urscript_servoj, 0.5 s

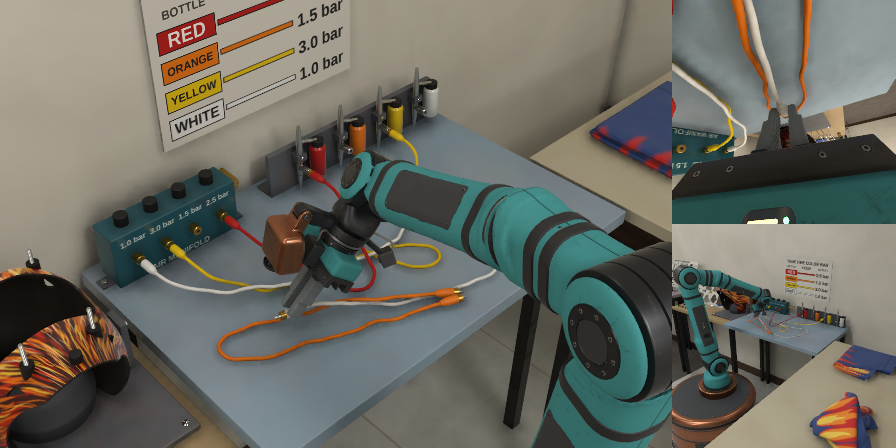R joints 15 -15 130 40 70 -105, 492 21 55, 17 58 -80, -96 28 0, 13. Camera -301 602 992, 60 -50 -62, -65 -76 -1
servoj([0.2671, -0.2594, 2.2688, 0.6978, 1.2140, -1.8375])
rq_move(225)

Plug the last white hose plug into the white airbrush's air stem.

servoj([0.2858, -0.2618, 2.2419, 0.6914, 1.2345, -1.8105])
rq_move(254)
